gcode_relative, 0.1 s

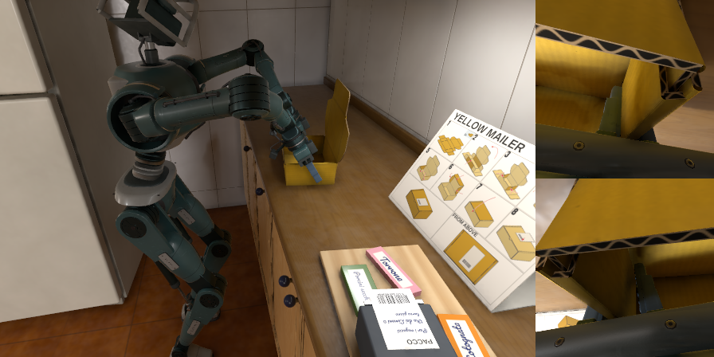R 522 -112 30, 51 -12 -85, 0 99 -14, 24. L 525 119 28, 50 0 -86, 0 100 0, 9. Base. Camera 368 -1049 552, 0 87 -49, 100 -1 -2

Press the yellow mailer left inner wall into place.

T1 G91 G1 X0.0 Y0.2 Z0.5
T2 G91 G1 X0.3 Y0.6 Z-0.8 A2.3 B-0.1 C0.0 S20.7
